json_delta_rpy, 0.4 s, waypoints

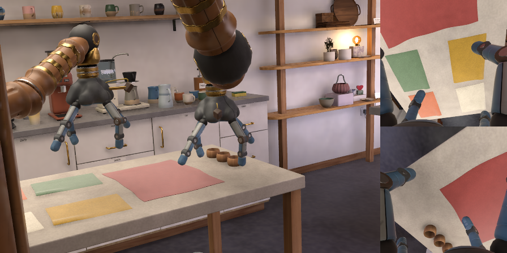R 794 -183 986, 0 0 -100, 51 86 0, 143, tips 0 -85 179, 146 0 157, 0 78 179, -146 0 157. L 653 142 1062, 1 0 -100, -23 -97 -1, 144, tips 0 86 179, 146 0 157, 0 -78 179, -146 0 157. Camera -420 -484 1320, 94 30 -19, 29 -95 -6

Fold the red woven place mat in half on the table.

{"right": {"position": {"x": 0.1, "y": -0.1, "z": -3.8}, "rotation": {"roll": 0.0, "pitch": -0.1, "yaw": 0.0}, "grip": 0.59, "thumb": {"thumb_x": 0.0, "thumb_y": 12.8, "thumb_z": 0.0}, "index": {"index_x": -0.3, "index_y": 0.0, "index_z": 0.1}, "middle": {"middle_x": 0.0, "middle_y": -18.4, "middle_z": 0.0}, "ring": {"ring_x": 0.3, "ring_y": 0.0, "ring_z": 0.1}}, "left": {"position": {"x": -24.9, "y": -65.2, "z": -19.7}, "rotation": {"roll": -0.3, "pitch": 0.1, "yaw": -8.1}, "grip": 0.59, "thumb": {"thumb_x": 0.0, "thumb_y": -13.1, "thumb_z": 0.0}, "index": {"index_x": 0.0, "index_y": 0.0, "index_z": -0.2}, "middle": {"middle_x": 0.0, "middle_y": 18.6, "middle_z": 0.0}, "ring": {"ring_x": -0.3, "ring_y": 0.0, "ring_z": -0.3}}}
